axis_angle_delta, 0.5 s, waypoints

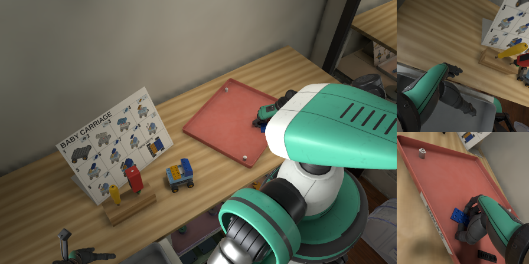R 405 -419 0, 0 0 -100, 74 67 0, 15, tips 17 25 106, 18 67 107, 6 44 65, -10 40 58, -21 40 53. L 382 479 151, -20 -74 -64, -77 -29 57, 96, tips 15 12 123, 21 -106 124, 4 -106 125, -13 -107 122, -28 -104 102. Base. Camera -112 535 1225, 45 -45 -77, -71 -70 0

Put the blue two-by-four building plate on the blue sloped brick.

right position: 0.0 0.3 2.9; rotation: 0.90 -0.42 -0.14 0.1; gripper: 0.0; thumb: 0.1 0.9 -0.4; index: 0.1 -1.0 -0.4; middle: 0.0 0.1 -0.3; ring: -0.1 0.1 -0.1; little: 0.0 0.1 -0.1
left position: 0.0 0.0 0.0; thumb: 0.0 0.0 0.0; index: 0.0 0.0 0.0; middle: 0.0 0.0 0.0
base: 0.0 0.0 0.0
